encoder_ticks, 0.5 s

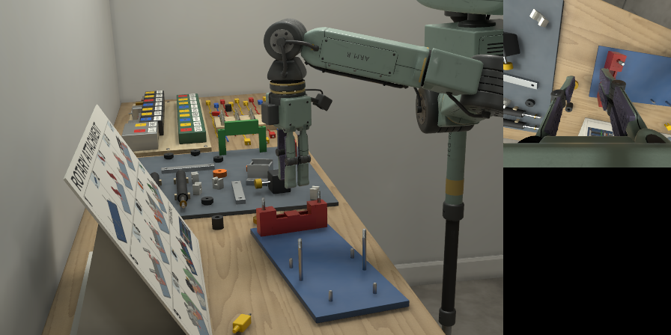R joints -76 106 73 103 70 102 142, 656 175 102, 1 0 -100, -12 99 0, 41. Torso joints 589. Base. Camera 1058 1336 483, -26 -92 -29, -96 29 -5
1178,3255,2875,3217,2848,3214,3668,41,589,0,0,2048

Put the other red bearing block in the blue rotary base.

1228,3328,2854,3372,2746,3138,3233,41,589,0,0,2048
